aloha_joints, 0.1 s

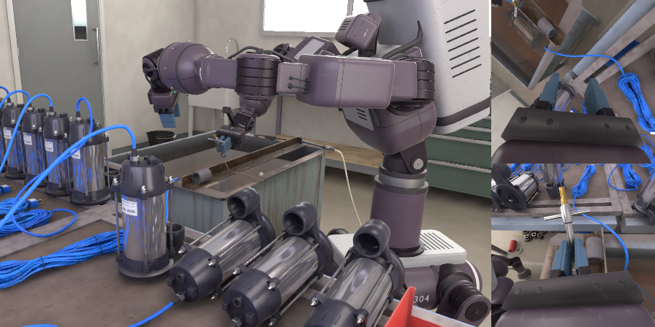R joints 52 99 -71 121 -126 -22 10, 557 -321 188, 57 74 -36, 81 -58 7, 10. L joints 113 31 -75 64 114 -78 37, 739 -92 335, -19 -37 -91, 27 87 -41, 45. Torso joints 143. Camera 768 1205 573, -19 -94 -28, -98 18 3
[1.976, 0.537, -1.313, 1.112, 1.986, -1.362, 0.651, 0.48, 0.904, 1.731, -1.243, 2.112, -2.205, -0.383, 0.170, 0.11, 0.143]

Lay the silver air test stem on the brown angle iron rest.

[1.977, 0.538, -1.314, 1.113, 1.985, -1.361, 0.651, 0.48, 0.830, 1.867, -1.286, 2.153, -2.221, -0.396, 0.171, 0.00, 0.143]
